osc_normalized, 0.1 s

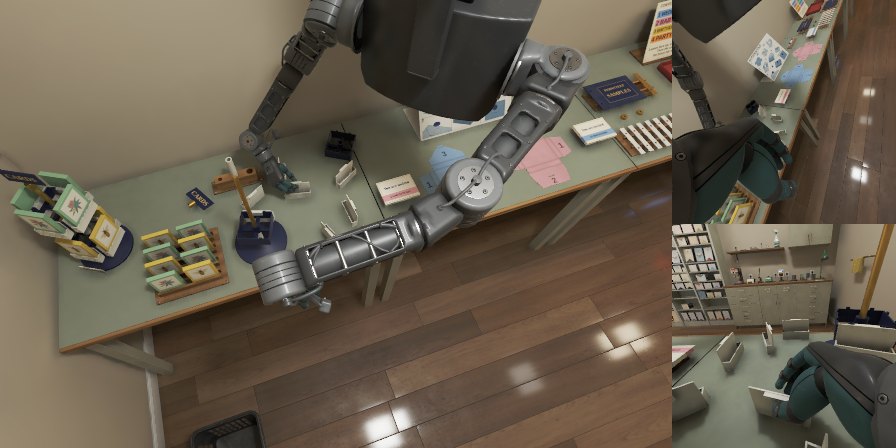R 117 -383 64, -31 50 -81, 84 54 0, 17, tips 15 31 125, 24 63 126, 6 63 125, -10 40 66. L 586 -30 494, 27 3 -96, 96 9 28, 23, tips 15 -28 125, 24 -66 126, 6 -66 125, -10 -40 66. Base. Camera 792 148 1311, -42 -22 -88, -44 90 -1

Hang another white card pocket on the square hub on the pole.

[-0.005, 0.009, -0.014, 0.000, 0.000, 0.000, 0.83, 0.000, 0.009, 0.000, 0.000, -0.013, 0.000, 0.000, -0.010, 0.000, 0.000, 0.000, 0.000, 0.000, 0.000, 0.000, 0.000, 0.000, 0.000, 0.52, 0.000, 0.000, 0.000, 0.000, 0.000, 0.000, 0.000, 0.000, 0.000, 0.000, 0.000, 0.000, 0.000, 0.000, 0.000]
